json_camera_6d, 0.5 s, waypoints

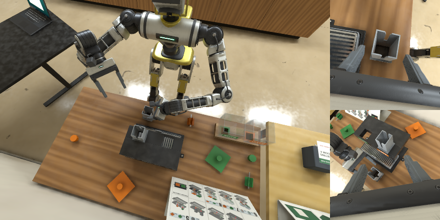R -218 -86 638, 36 83 42, -86 47 -19, 78. L -75 8 872, -59 12 80, 31 -88 36, 82. Base. Camera 933, -1 -39 -92
{"right": {"position": [-0.218, -0.086, 0.638], "rotation": [0.354, 0.289, -0.889, -0.862, 0.469, -0.191], "gripper": 0.078}, "left": {"position": [-0.075, 0.008, 0.872], "rotation": [-0.745, -0.461, -0.482, 0.311, -0.879, 0.360], "gripper": 0.082}, "base": [0.000, 0.000, 0.000]}

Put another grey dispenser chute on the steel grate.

{"right": {"position": [-0.218, -0.086, 0.638], "rotation": [0.354, 0.289, -0.890, -0.862, 0.469, -0.191], "gripper": 0.078}, "left": {"position": [-0.105, 0.014, 0.912], "rotation": [-0.746, -0.457, -0.485, 0.304, -0.881, 0.362], "gripper": 0.082}, "base": [0.000, 0.000, 0.000]}
